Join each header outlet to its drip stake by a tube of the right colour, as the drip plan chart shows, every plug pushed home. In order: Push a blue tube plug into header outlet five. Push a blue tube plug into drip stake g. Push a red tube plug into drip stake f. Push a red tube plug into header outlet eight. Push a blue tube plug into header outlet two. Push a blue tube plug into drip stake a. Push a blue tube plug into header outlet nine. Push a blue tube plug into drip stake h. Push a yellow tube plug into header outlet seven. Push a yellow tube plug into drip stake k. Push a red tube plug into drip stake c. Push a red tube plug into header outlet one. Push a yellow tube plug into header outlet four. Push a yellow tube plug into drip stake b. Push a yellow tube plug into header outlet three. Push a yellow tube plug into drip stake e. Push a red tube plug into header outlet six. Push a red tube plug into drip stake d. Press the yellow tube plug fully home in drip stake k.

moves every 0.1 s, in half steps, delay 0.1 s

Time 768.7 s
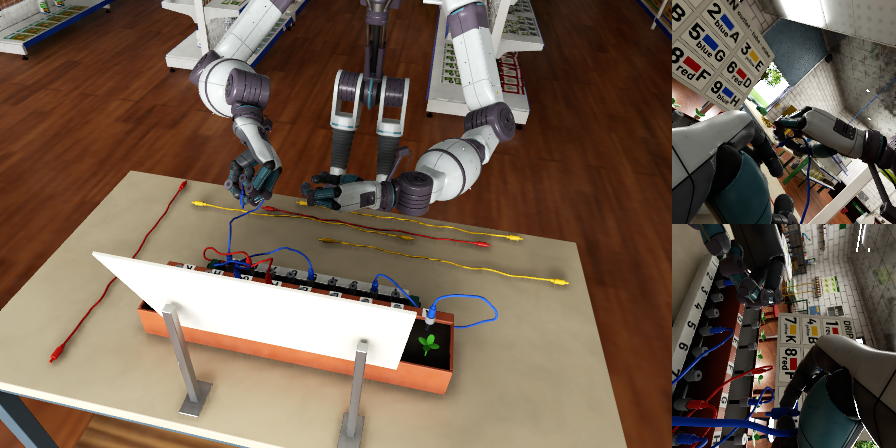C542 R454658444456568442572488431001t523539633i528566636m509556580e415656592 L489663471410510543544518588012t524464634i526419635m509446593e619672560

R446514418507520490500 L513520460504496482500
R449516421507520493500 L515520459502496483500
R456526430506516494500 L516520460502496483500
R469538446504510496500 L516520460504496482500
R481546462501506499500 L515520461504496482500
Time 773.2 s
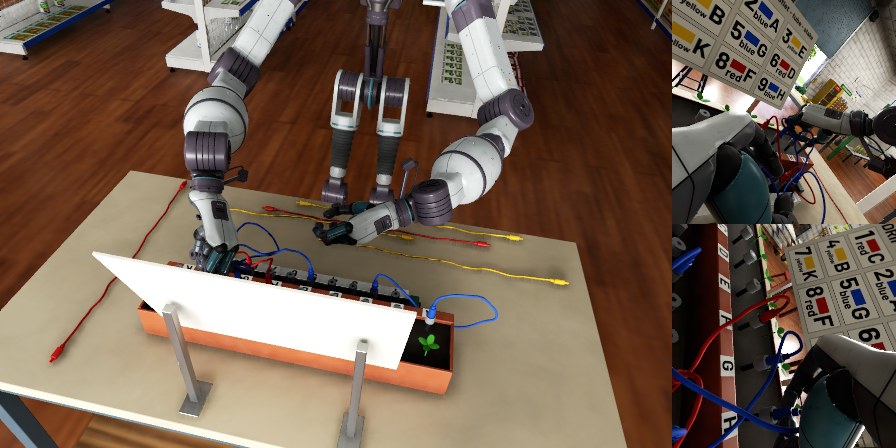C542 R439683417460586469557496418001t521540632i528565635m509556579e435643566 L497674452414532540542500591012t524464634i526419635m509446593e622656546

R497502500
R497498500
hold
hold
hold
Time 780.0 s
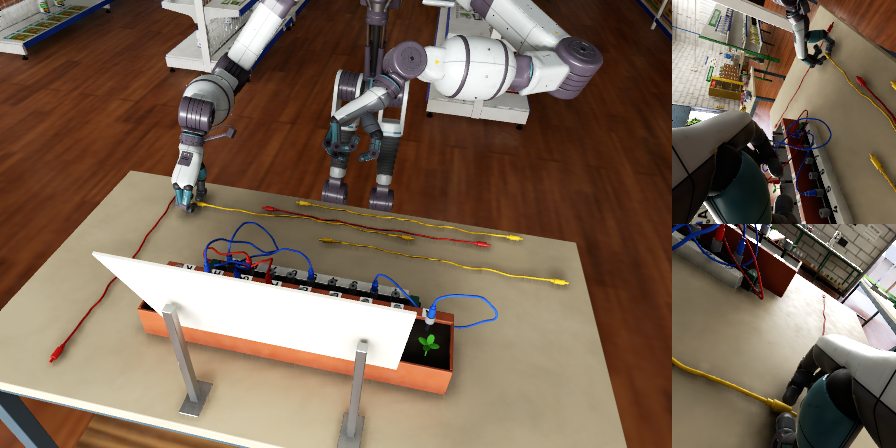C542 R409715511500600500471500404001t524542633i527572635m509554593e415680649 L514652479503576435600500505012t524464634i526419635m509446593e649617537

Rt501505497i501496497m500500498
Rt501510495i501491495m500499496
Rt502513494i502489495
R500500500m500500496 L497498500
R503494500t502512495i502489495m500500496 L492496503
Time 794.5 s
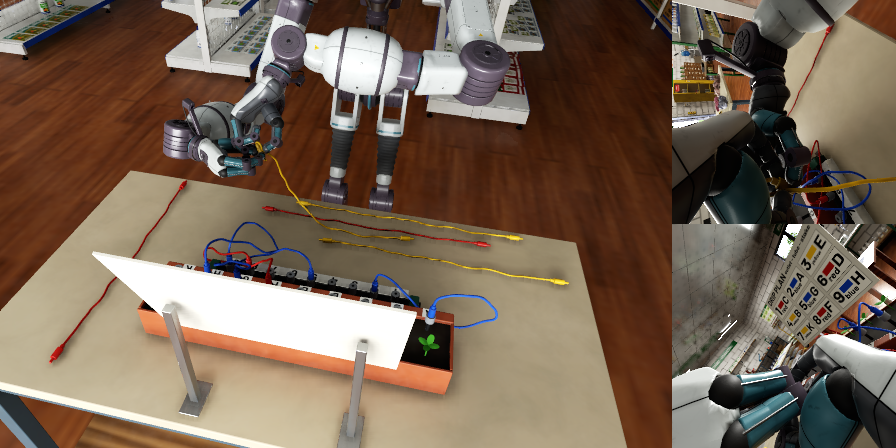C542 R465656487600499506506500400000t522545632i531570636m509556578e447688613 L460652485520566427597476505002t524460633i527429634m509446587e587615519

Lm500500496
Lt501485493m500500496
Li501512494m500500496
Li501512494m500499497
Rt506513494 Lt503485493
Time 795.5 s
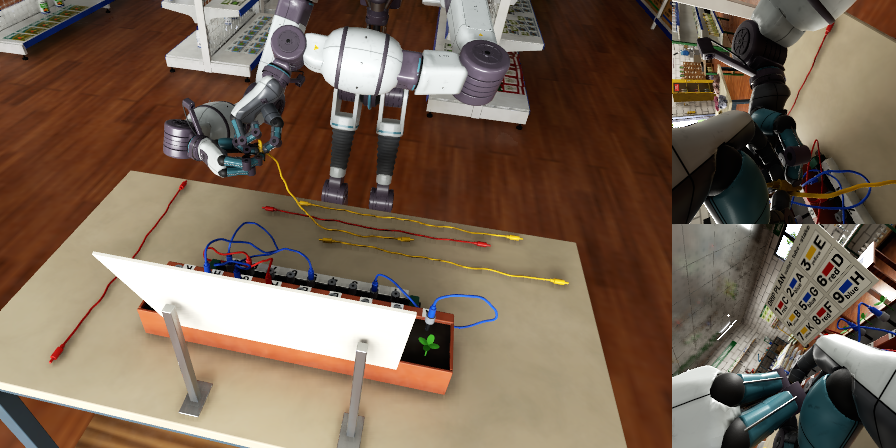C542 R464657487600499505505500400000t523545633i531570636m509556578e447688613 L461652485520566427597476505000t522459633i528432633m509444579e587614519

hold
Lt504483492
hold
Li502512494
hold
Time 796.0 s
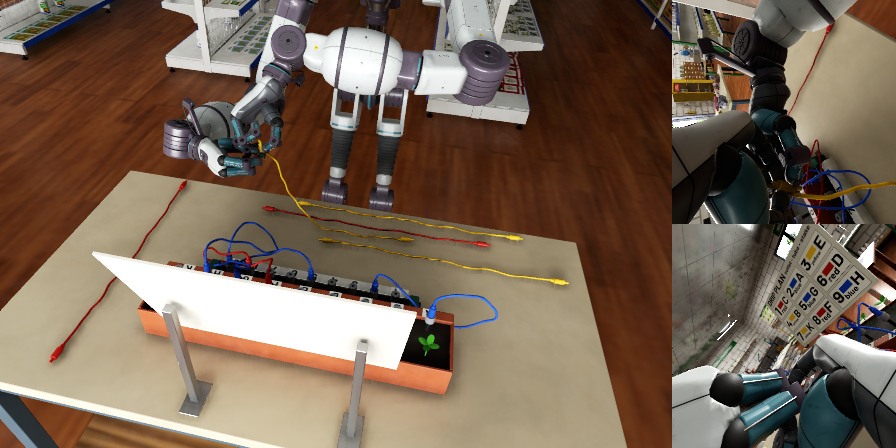C542 R465657487600499505505500400000t523545633i531570636m509556578e447688613 L460652485520566427597476505000t522459634i528432633m509444579e587614519

hold
Rt506514493
hold
hold
hold
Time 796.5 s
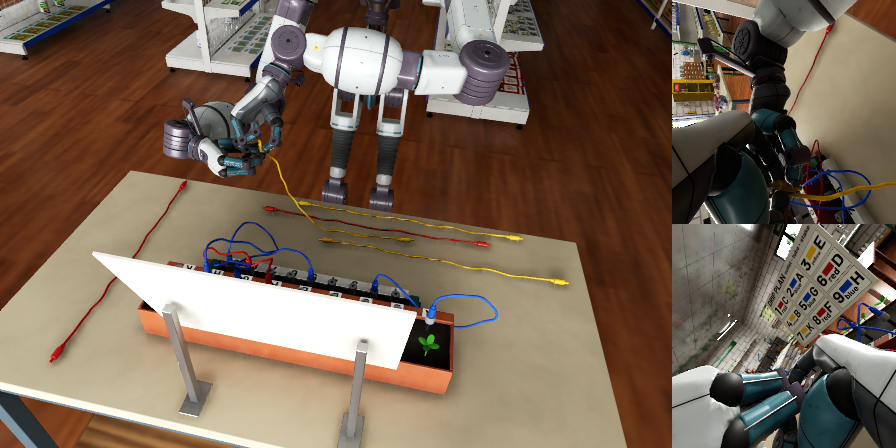C542 R464657487600499505505500400000t523545633i531570636m509556578e447688613 L460652485520566427597476505000t522459634i528433633m509444579e587614519

hold
hold
hold
hold
hold
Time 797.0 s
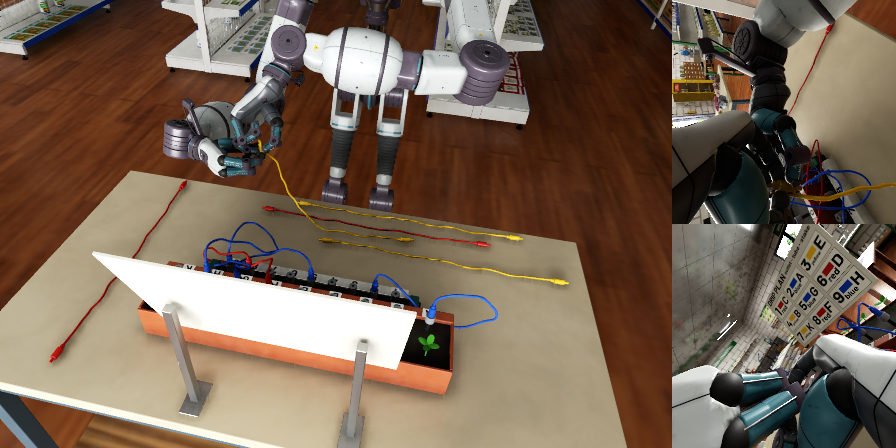C542 R464657487600499505505500400000t523545633i531570636m509556578e447688613 L460652485520566428597476505000t522459634i528433633m509444579e587614519

hold
hold
hold
Rt504509496i499491495
Rt501502499i500499499
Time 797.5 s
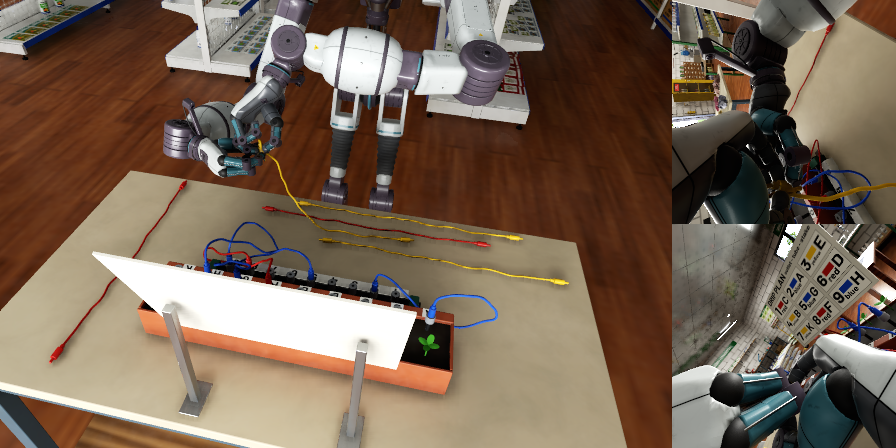C542 R465657487600499505505500400000t523545633i530570636m509556578e447688613 L460652485520566428597476505000t522459634i528433633m509444579e587614519

Rt500499500i500501500
hold
Rt501500499i501501500 Li502511495
Rt501500499i501502500
Rt501497499i501506501
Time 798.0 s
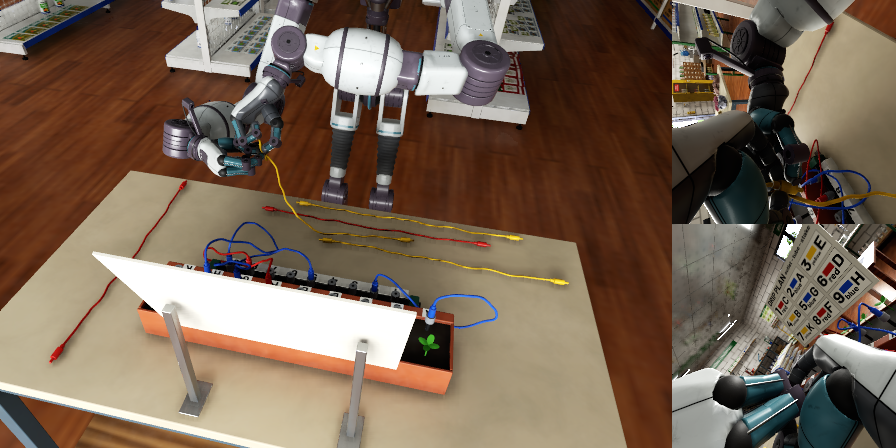C542 R464656487600499506506500400001t522542634i531570635m509556578e447688613 L461652485520566427597476505000t521458633i528434633m509444579e587614519

Rt502493499i499511501m500499506
Rt502490501i496514501m500499507
Rt502491500i495513500m500500507
Rt501497500i497504500m500500504 Lt505487494i502509496
Rt500502500i498497500m500500504 Lt504491496i501505498m500499499
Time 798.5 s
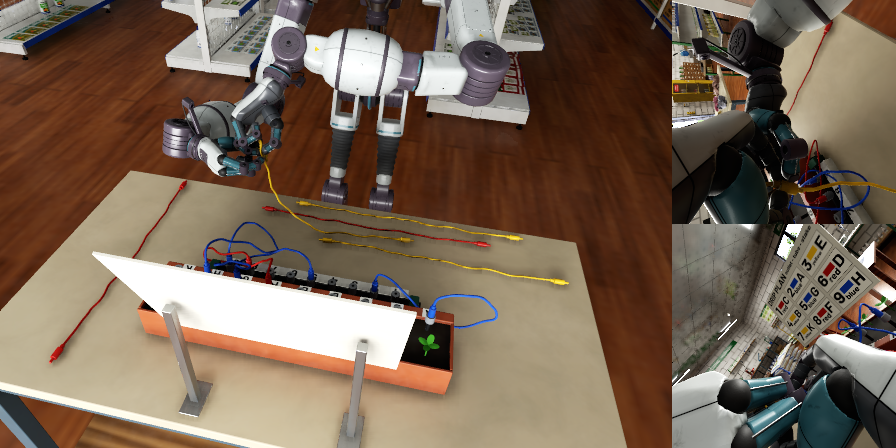C542 R464656487600500506506500400019t524531634i527586635m509555585e447688613 L461653485520566427597476505000t521457633i528434633m509444579e588615519

Rt499504500m500500503 Lt504492497i500504499
Rm500500504
Rt500502500m500499505
Rt501502499 Lt502493498i501505498
R499500499 L499498501
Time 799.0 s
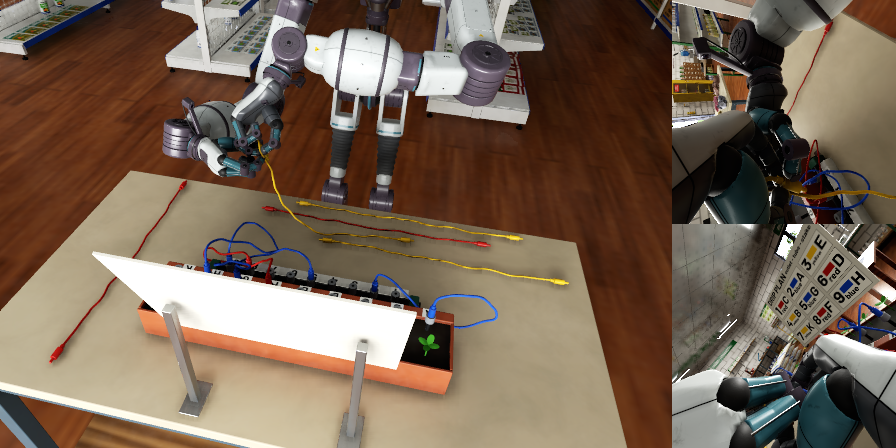C542 R464656487600500506506500400014t523534634i526582636m509554592e447688613 L461653485520566427597476505000t523454632i528435634m509444578e588615519

R494500500 L500494500t502492497i501506497m500501501
R487502499 L501492493500496503500t502490496i501508496
R477504498 L505498477500492506500t502493497i501506497
R472506498 L509510459500486511500e509508503
R466508498500500503500 L514528436500480517500
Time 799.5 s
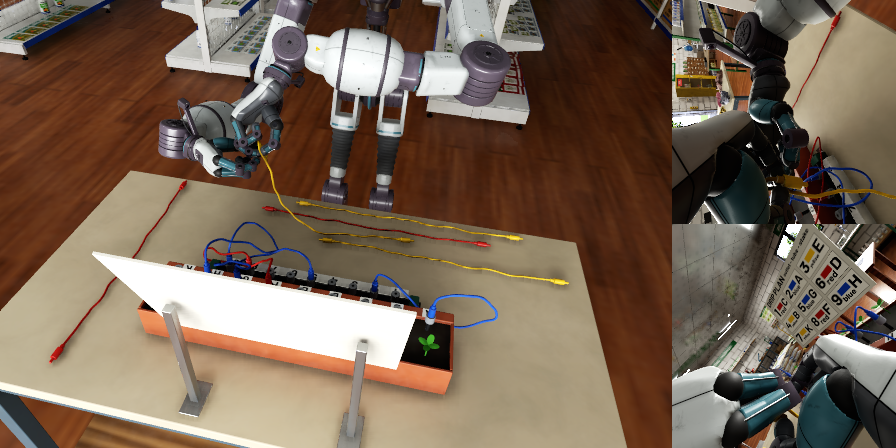C542 R461657487600500506506500400012t524535633i526582636m509554593e446687612 L461652482521567429597479509000t523453633i528435634m509444579e588615519

R463508498499500504500i501496498 L519542419500474520500t502492496i501507497
R455510498499500507500i503487495 L526556406500470520500t502491495i501509496
R443508499496500510500i505474492 L536562393498468520500t503489495i502510496
R432508502495502514500i507461489 L547570381496466518500t503488494i502512495
R429506499492504517500i507464486 L545580386499466518500t503487494i503513494e506544517
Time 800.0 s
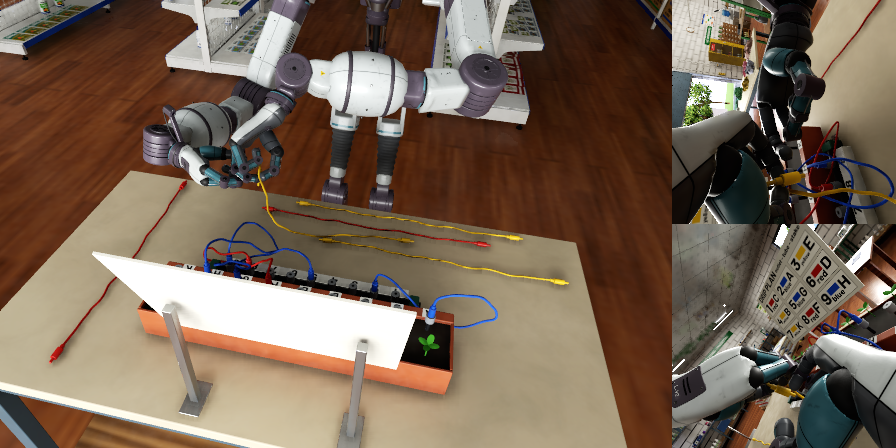C542 R451661485599505509509501400015t524535633i525588637m509554593e439683608 L465662463523572434595497531000t523453633i528435634m509444579e589624522

R449526493495500517500i500497499 L518556418498472520500t502485492i501513492
R447522489495498517500i498507504 L514548428498476517500t502484492i501513492
R446524490498498520500 L510554446499482513500
R449524490499498518500i499505502 L505552460497490509500
R450524488499498518500 L501550473t503484491i502514491
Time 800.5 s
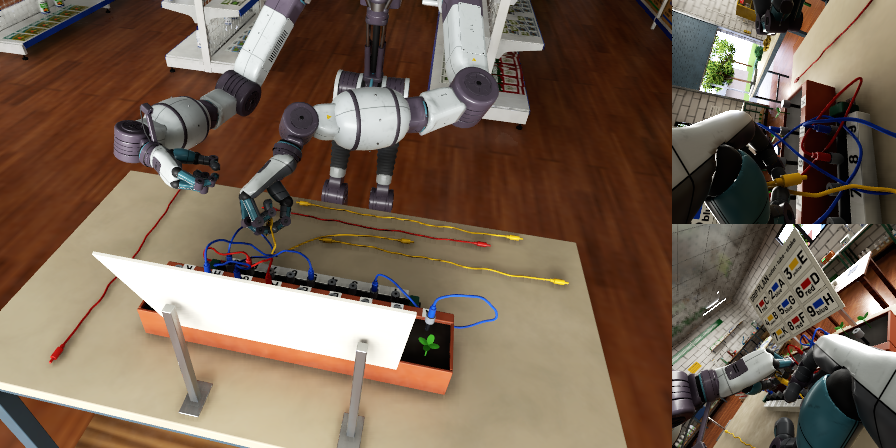C542 R436667483597522510510499401010t524536633i526580634m509554593e429675605 L470678443526576441586510550000t523453634i528436635m509444579e587634526

R450524488499498518500i500501501 L498548482
R449522490498498517500 L497542483499500501500t503484492i502513492e487512507
R450522491498496517500 L495536482t502488494i501510494m500499499e486506503
R453522491499496518500 L494524478t501492496i500507496
R459520491499498516500 L495516479
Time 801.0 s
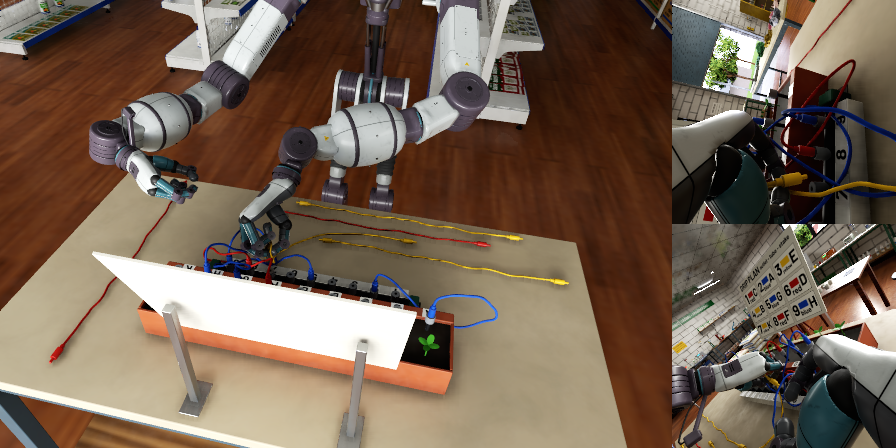C542 R422674480592536512513500401011t524536633i526581635m509554593e420666599 L469689437525576440585512551000t523453634i529436635m509444578e583638528

R472514492499498513500 L497506483
R482508496 L500504489
L500500494
hold
Lm500501501
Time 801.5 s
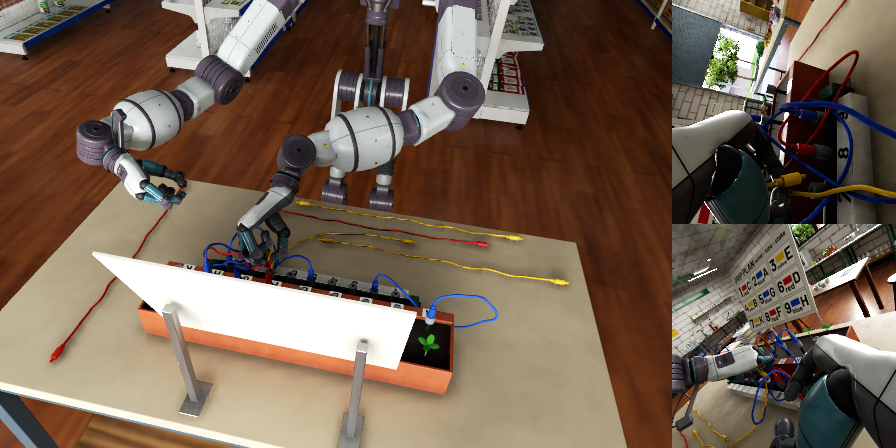C542 R417678479590542513515500401011t524536633i526581635m509554593e417660595 L469691434525576440585512551000t523453634i528435635m509444578e581638528

hold
hold
hold
hold
hold
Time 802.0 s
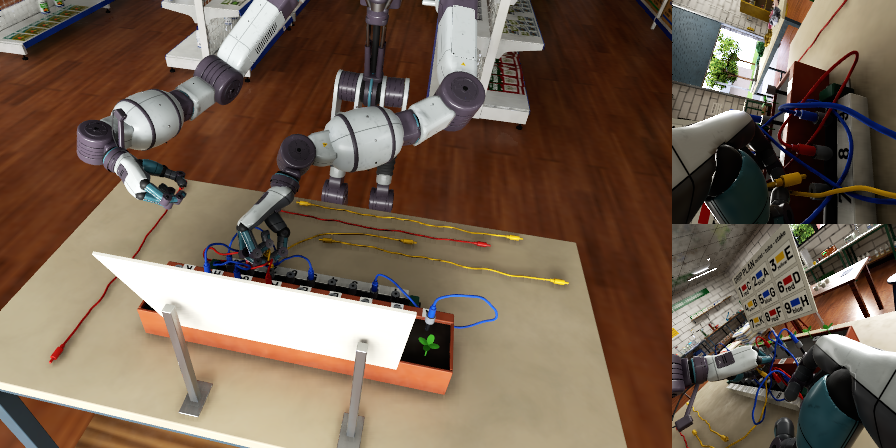C542 R417677479589543513515500401011t524536633i526581635m509554593e417660595 L468690434525576440585512551000t523453634i528435635m509445579e581638528

hold
hold
hold
hold
hold
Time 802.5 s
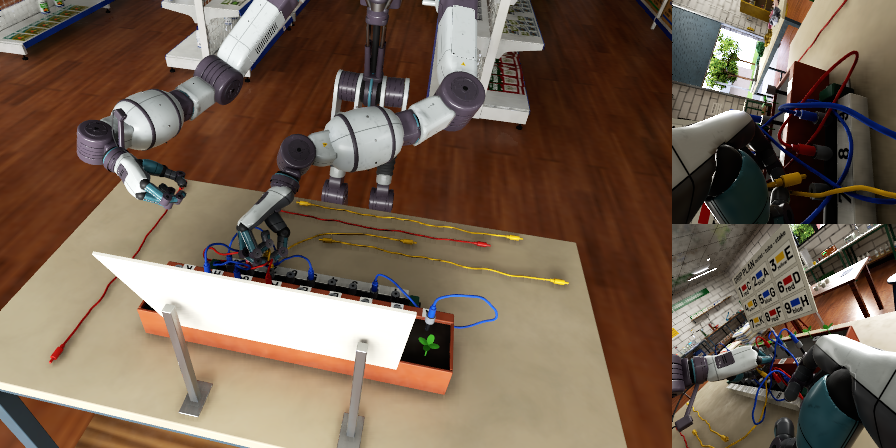C542 R417677479589543513515500401011t524536633i526581635m509554593e417660595 L469690434525576440585512551000t523453634i528435635m509445579e581638528

R496496502497498506500
R492492506493496510500
R482484510488494516500 L501496501
R476480516485492522500 L503492506
R471474519482488524500 L504486510
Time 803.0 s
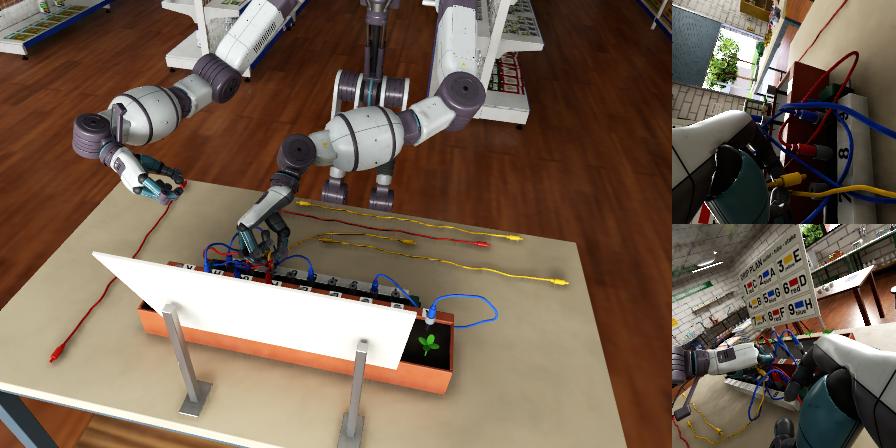C542 R414676481585551513518495402011t524536633i526581635m509554593e415660596 L469690434525576440585512551000t523453634i528435635m509445579e581638528

R469474521479488527500 L506480514
R469474521481488529500 L508478518
R468474522481488529500 L509476520
R469472521479486527500 L508474527
R469476521481486529500 L511472532
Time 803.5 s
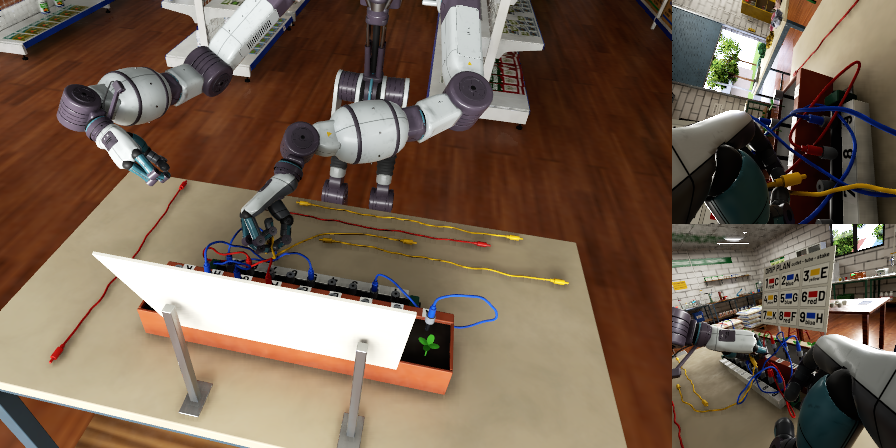C542 R405670486567573510532484406011t524536633i526581635m509554593e408656600 L470684439525576440585513551000t523453634i528435635m509445579e585637528

R471478522481488529500 L512472539t503491495e528492496
R469480523479488527500 L512470545t503489495i502509495
R471482522479488527500 L512468548t503488494i502511494
R471484522481488529500 L514470549t503486493i502512493
R471482522481486529500 L512470548t503485492i502513492
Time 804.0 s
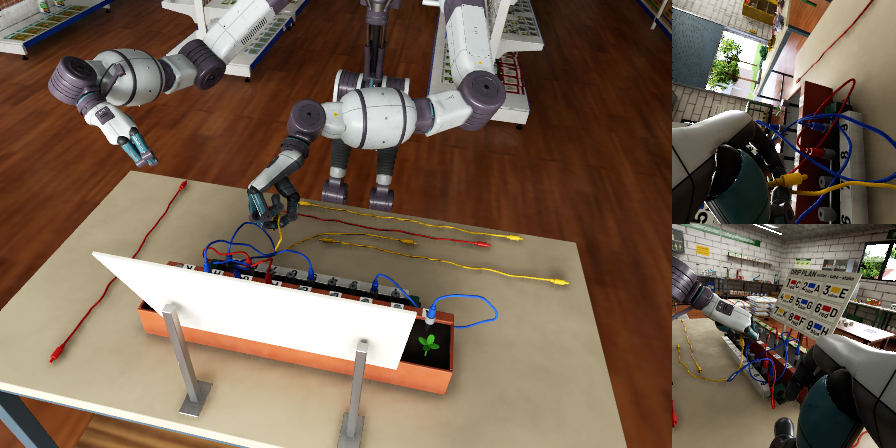C542 R396665491545589501547477415011t524536633i526581635m509554593e402654607 L474676450524576439585513550000t524453634i530436635m509444579e593636528

R469482523481486529500 L512470548t502483490i500514490
R469484523481488529500 L505472549e516494498
R469486523479488527500 L501478551e507496498
R469484523479488527500 L493484554e497502500
R471486525482488527500 L484492557e489508503
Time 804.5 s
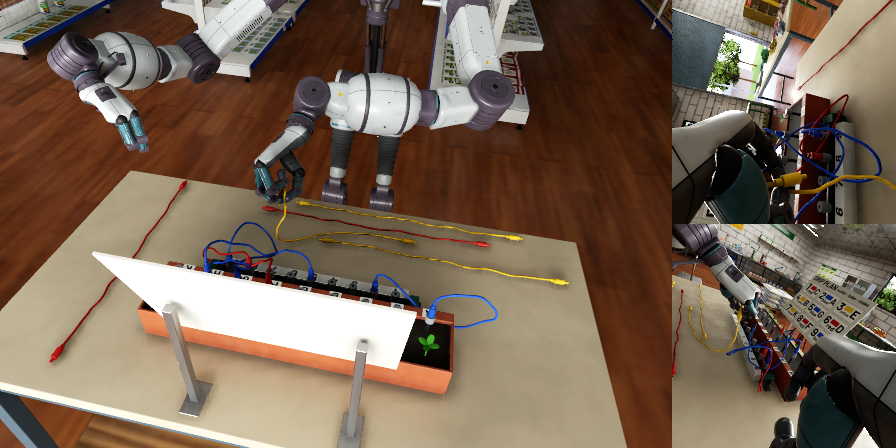C542 R386661497520597487563477426011t524536633i526581635m509554593e396653615 L476669464524576440585513551000t523453634i528436635m509444579e598636528

R471486522481488529500 L479494560e482508502
R469486523479488527500 L477492559t503485491i502513491
R469488523479486527500 L479496560t502489494i501510494m500499499
R471486525481486529500 L477494559t502491496i501507496
R471486525481488529500 L476496557
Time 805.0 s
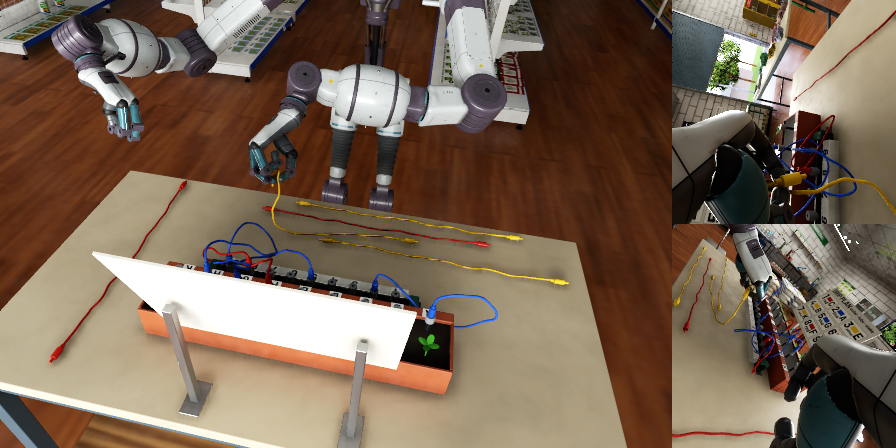C542 R377657502497595470577483438011t524536633i526581635m509554593e392653626 L470667480524576440585513551000t523453634i528436636m509444578e595639529

R469488523479488527500 L473500552501496499500t502491495
R469490523479488527500 L464508543501492499500e448508506
R467488523481488529500 L456514532501490496500t502490495i501508495e434506506
R468490522482488527500 L447520521503486494500t502491495m500501501e422508509
R472492520484490523500 L442526514504484496500e414510515
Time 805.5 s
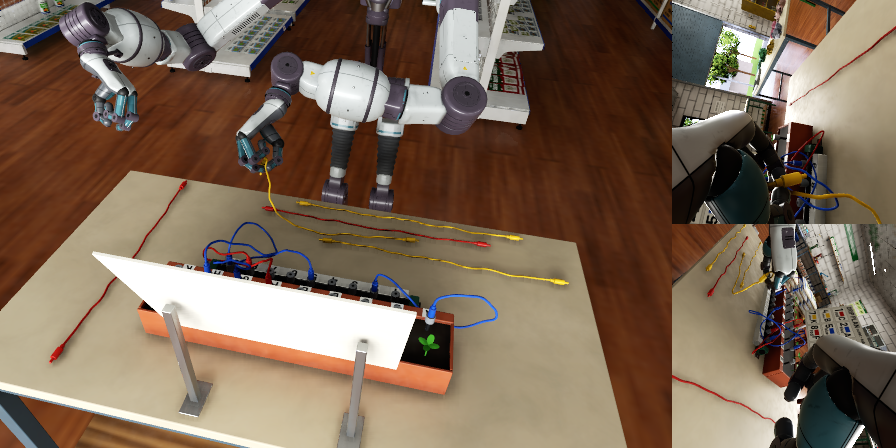C542 R368653508477584451586494450011t524536633i526581635m509554593e389653637 L461669491529576442582511556000t523453634i528436636m509444578e583642531

R481494515486492517500 L439526511503484497500e411508518
R488494510492496512500 L439524511501484496500t502489494i501509494e411504521
R493500504497498506500 L442528511503484494500t503488494i502510494e411504523
L442526511503484497500t503486493i503512493e416486516
L441528513503484497500t503485492i502513492e417462506
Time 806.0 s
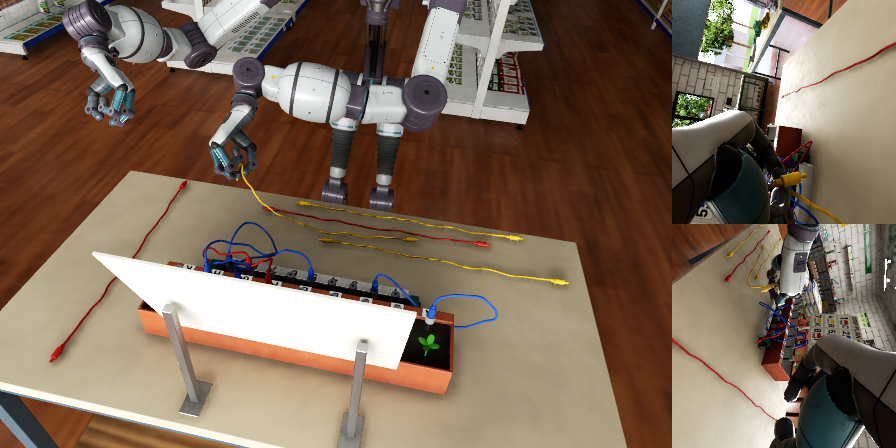C542 R364651510471577443589500455011t524536633i526581635m509554593e389654644 L446676495541577451573505568000t524453635i530436636m509445579e560644535

L441524510503484497500t502484491i500514491e415448502
L444526510504484498500t504483490i503515490e418468516
L449528510506484500500e426490529
L458532507506486506500e443492525
L466536504506488511500e464490515
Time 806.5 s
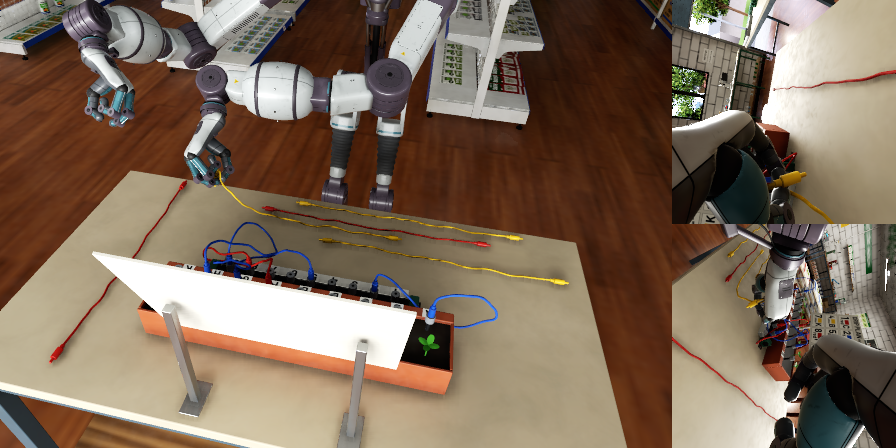C542 R364652510471577443589501454011t524536633i526581635m509554593e389654644 L431684498550577461561501579000t523453635i528436636m509445579e538636540

L479540499509488517500e485502510
L487544499512490520500
L489544497510490521500
L489544497510490521500e509516505
L491544497512490522500t503484491i502514491e513506495
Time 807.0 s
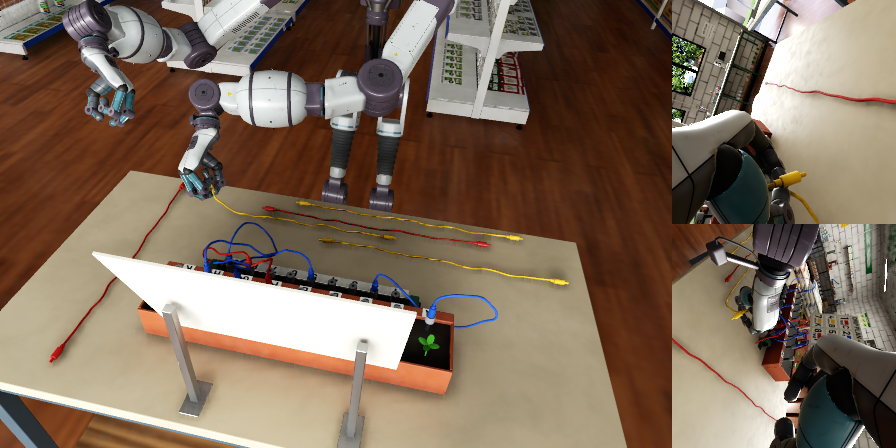C542 R364652510471577443589500455011t524536633i526581635m509554593e389654644 L426696498541587473552502585000t523453635i528436636m509445579e533638544

L494536497512488525500t504483490i503515490e520508494
L500530497513486527500e528512491
L506524497515486528500e536508485
L510522496516486529500e544512486
L511518497515486528500t504484491i503514491e544510486
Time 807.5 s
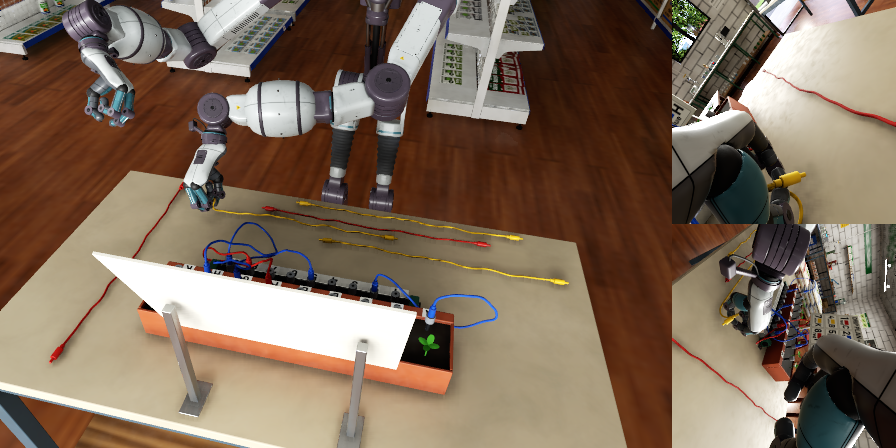C542 R364652510471577443589500455011t524536633i526581635m509554593e389654644 L424705498522597488541502591000t523453635i528436636m509445579e538640542

L516518498510490521500t504486492i503512492e539508485
L516518498506494514500t503486492m500499499e534504485
L518516495t503491495i502508495e527504489
L518512495
L516510498501500501500
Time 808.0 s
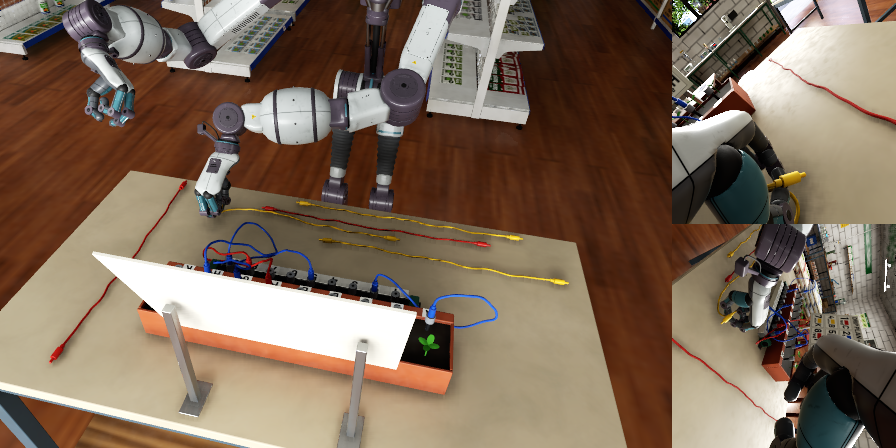C542 R364652510471577443589500455011t524536633i526581635m509554593e389654644 L428709498509600496534501594000t523453635i528436636m509444578e547641538

L510506498
hold
L501500499
R500500500 Lm500501501
hold
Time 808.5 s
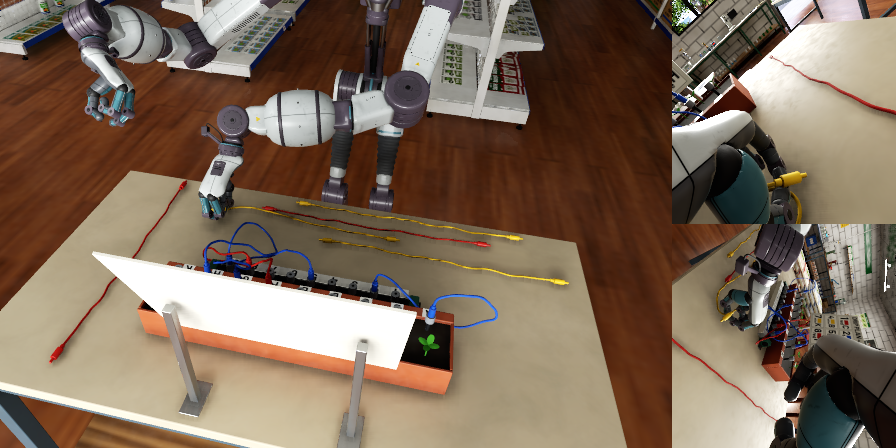C542 R364652510471577443589500455011t524536633i526581635m509554593e389654644 L430710497508600496534501594000t523453635i529436636m509444578e550643538

hold
hold
hold
hold
hold
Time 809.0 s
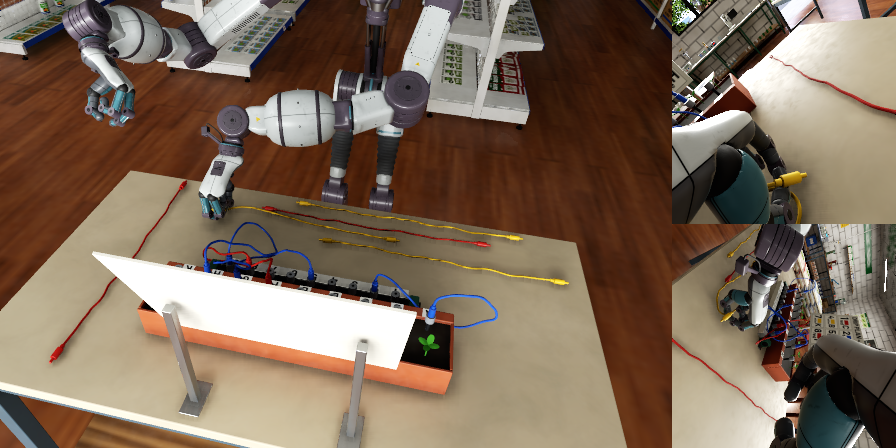C542 R364651510471577443589500455011t524536633i526581635m509554593e389654644 L430710497508600496534501594000t523453635i529436636m509445579e550643538

hold
hold
hold
hold
hold
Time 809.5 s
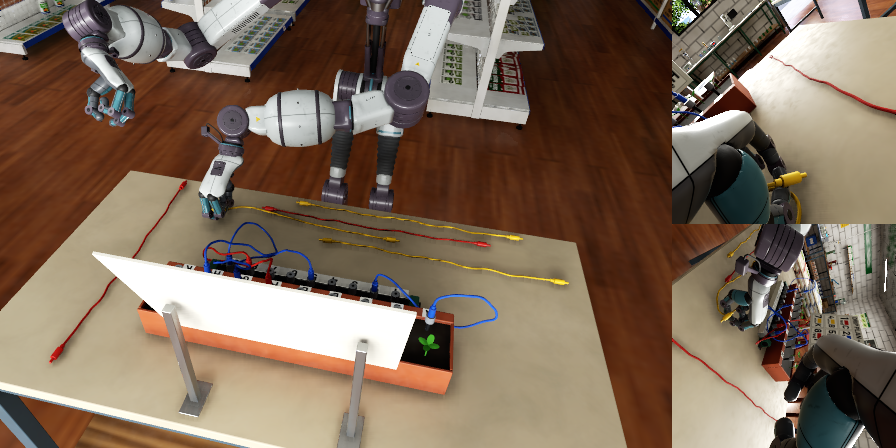C542 R364651510471577443589500455011t524536633i526581635m509554593e389654644 L430710497508600496534501594000t523453635i529436636m509445579e550643538

hold
hold
hold
hold
hold
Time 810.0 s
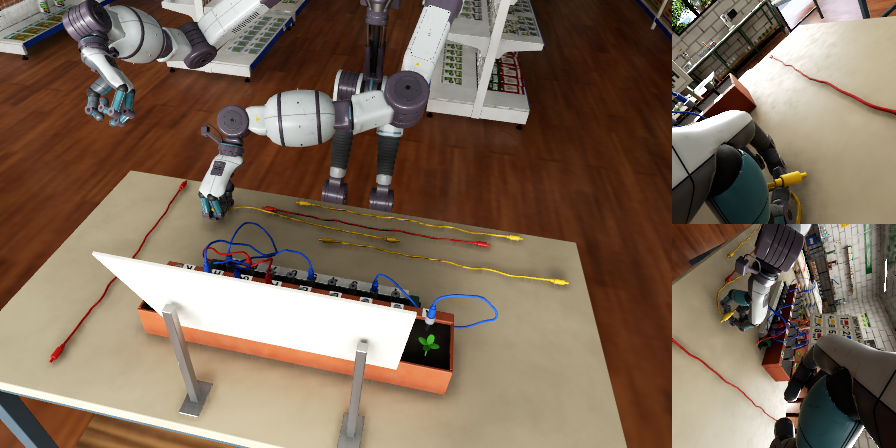C542 R364651510471577443589500455011t524536633i526581635m509554593e389654644 L430710497508600496534501594000t523453635i529436636m509445579e550643538

hold
hold
hold
hold
Lt501497501i499502501m500500502
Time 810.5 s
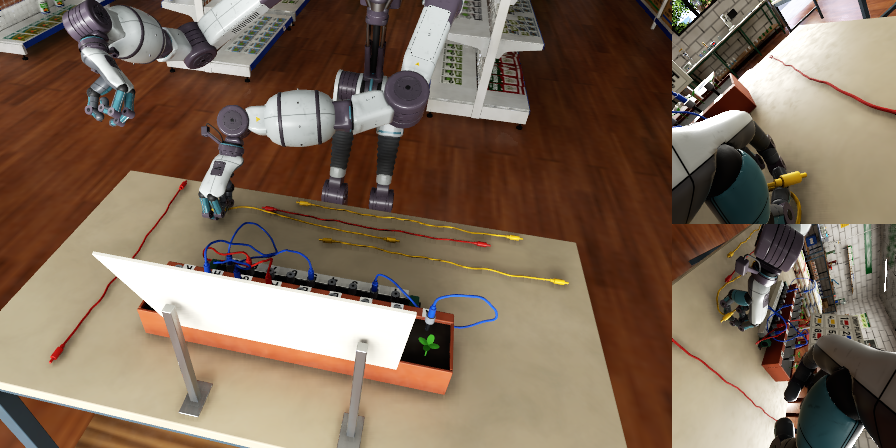C542 R364651510471577443589500455011t524536633i526581635m509554593e389654644 L430710497508600496534501594000t523453635i529436636m509445579e550643538

Lt500513512i495482514m500500507
Lt499533517i493465517m500503510
Lt500536515i494459514m500502510
Lt499527507i495463507m500500507
Lt496520502i497472501m500499504
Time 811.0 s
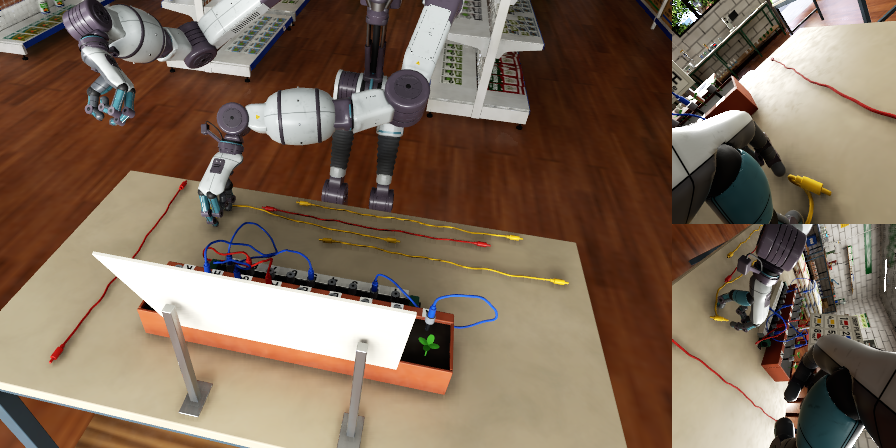C542 R364651511471577443589500455011t524536633i526581635m509554593e389654644 L430708497508600496534501594035t523479652i522401654m509447590e550642538

Lt498519501i499488500
Lt498521500i500502500
Lt500518500i501509501
Lt501508500i501501501
Lt502482500i502511502m500500499
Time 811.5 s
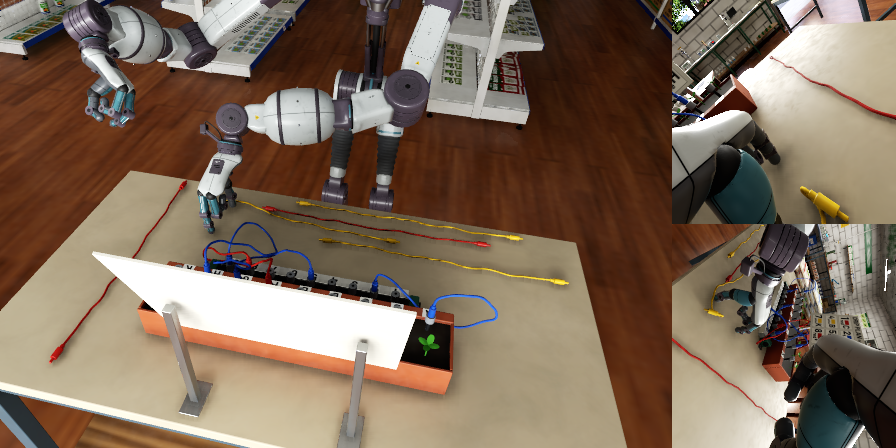C542 R364652510471577443589500455011t524536633i526581635m509554593e389654644 L429709497508600497534500594064t520499653i520384654m509446592e549642538

L503514503499500499500t503464497i503525501m500500496
Lt503451493i504540498
Lt504459492i504537496m500500496
Lt499518500i500494499m500500503
Lt498537505i499477499m500500503
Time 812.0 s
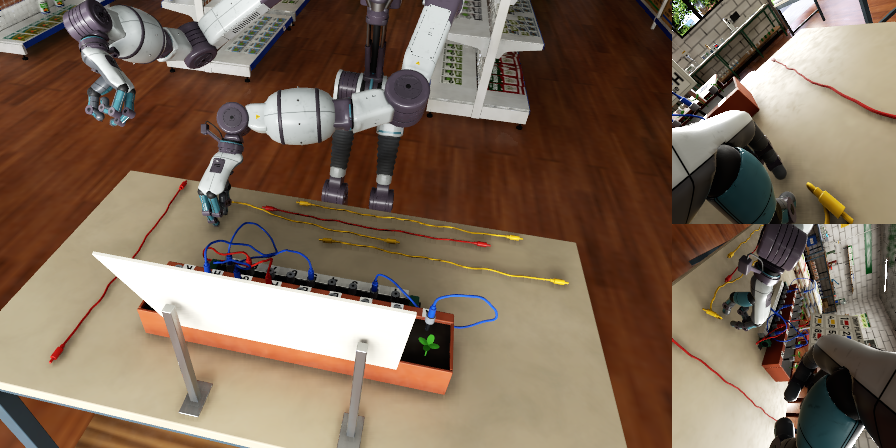C542 R364652510471577443589500455011t524536633i526581635m509554593e389654644 L430708497507600495534502594002t524453647i523415654m509446588e550642538

Li499469500
Lt499520502i499475499m500499502
L500514500t500517501i500497500
L501508501t501517501i500506501
L503500503t501515500
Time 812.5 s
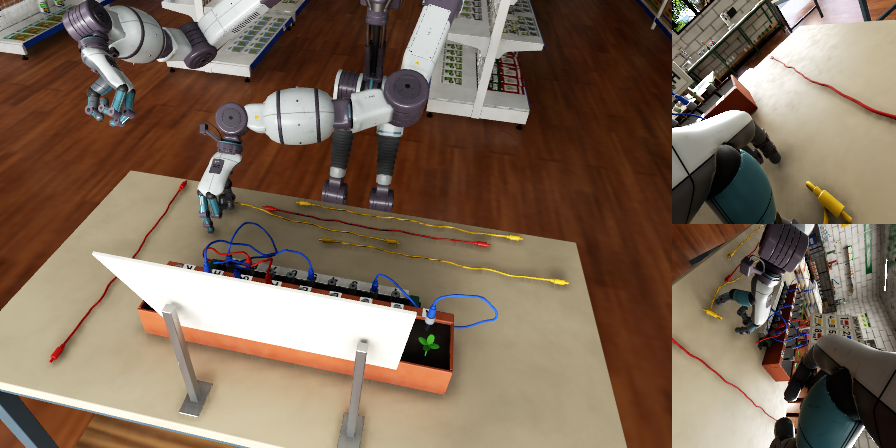C542 R364652510471577443589500455011t524536633i526581635m509554593e389654644 L429708497508600497534500594052t520488653i521385654m509445593e549642538

L503488503t501511500i500506501
L504476501t500500499i500505500
L506466500t500494500i500502500e508482488
L514458502t500492500e516462474
L526446502i500499500e527448463
